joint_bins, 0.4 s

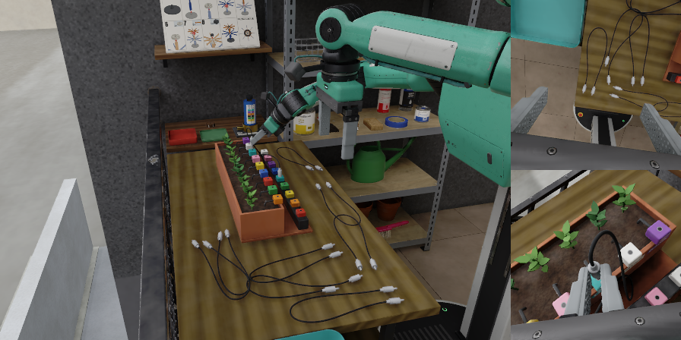R joints 49 72 -58 109 34 -69 73, 630 -506 985, 61 -34 -71, -49 -87 0, 12. L joints 121 35 -102 88 -65 97 -128, 608 186 1258, 0 0 -100, 0 -100 0, 110. Torso joints 685. Base. Camera 902 882 1569, -17 -88 -45, -98 20 -2

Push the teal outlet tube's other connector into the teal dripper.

130 127 120 126 124 133 133 0 128 128 128 128 128 128 128 255 129 128 128 128
